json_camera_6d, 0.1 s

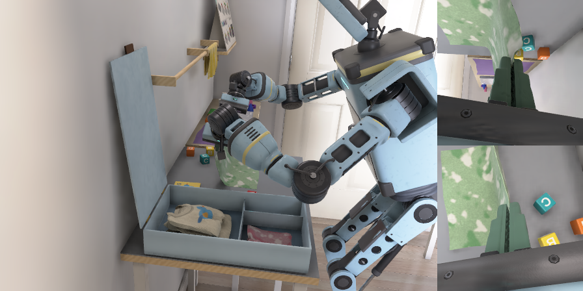R 39 -78 1501, -25 91 -32, -97 -24 5, 2. L 3 9 1307, -5 42 91, -97 -24 6, 2. Base. Camera 648, 4 -92 -38
{"right": {"position": [0.039, -0.078, 1.501], "rotation": [0.034, -0.326, -0.945, -0.968, -0.245, 0.050], "gripper": 0.002}, "left": {"position": [0.003, 0.009, 1.307], "rotation": [-0.241, 0.877, -0.416, -0.969, -0.239, 0.057], "gripper": 0.002}, "base": [0.000, 0.000, 0.000]}

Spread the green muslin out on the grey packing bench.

{"right": {"position": [0.020, -0.075, 1.505], "rotation": [0.047, -0.320, -0.946, -0.964, -0.261, 0.040], "gripper": 0.000}, "left": {"position": [-0.015, 0.012, 1.312], "rotation": [-0.251, 0.873, -0.417, -0.966, -0.254, 0.050], "gripper": 0.000}, "base": [0.000, 0.000, 0.000]}
